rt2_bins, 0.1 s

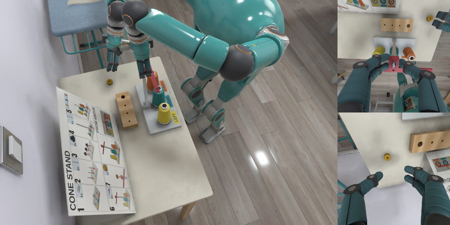R 538 -181 130, 37 4 -93, 36 91 18, 47, tips 0 -33 145, 12 31 146, -12 31 147. L 501 27 269, -1 2 -100, -36 -93 -2, 17, tips 0 17 145, 12 -16 146, -12 -16 147. Base. Camera 784 523 964, -31 -38 -87, -79 61 2

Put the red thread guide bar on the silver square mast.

0 128 128 128 128 128 128 160 128 128 128 128 128 128 128 128 128 128 128 126 128 128 128 252 128 128 128 128 128 128 128 128 128 128 128 128
